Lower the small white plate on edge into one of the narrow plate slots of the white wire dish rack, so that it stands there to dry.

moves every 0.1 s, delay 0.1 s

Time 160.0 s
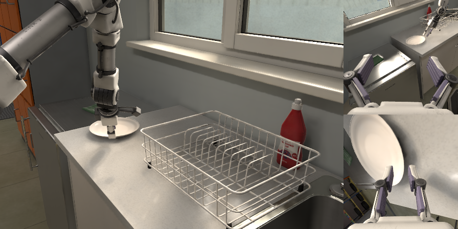C520 R445612509492582556511557418029e455493450 L285549549599507508506525403096e201517476

hold
hold
R500500499
R500504500
R500508501
R499512503
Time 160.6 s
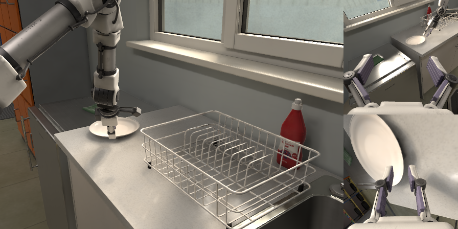C520 R445613510492582556511557418028e454495452 L285549549599507508506525403096e201517476

R499514504
R499512507
R499507510
R499503509
R500503508
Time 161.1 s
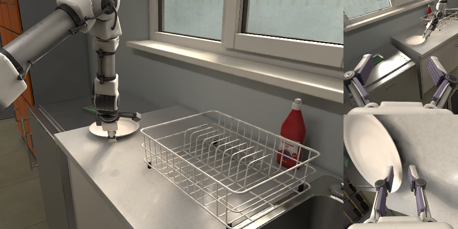C520 R445618514493583556511556418028e451498459 L285549549599507508506525403096e202517476

R500502506
R501502504501500500471
hold
hold
R500499499
